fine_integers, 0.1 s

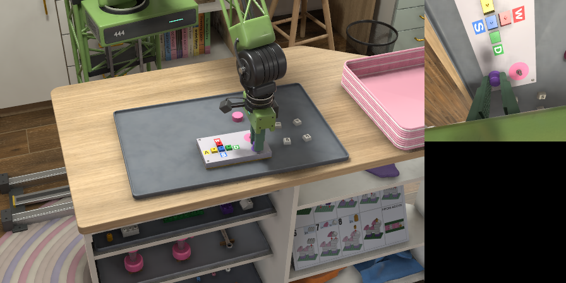R 909 42 32, 0 0 -100, -98 20 0, 19. Base. Camera 1921 -580 1004, -70 34 -63, 44 90 0
90857,4171,3209,-19863,24334,-5,1872,0,0,0

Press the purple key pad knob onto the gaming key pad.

90782,4123,2046,-19876,24342,-8,44,3,-10,-2
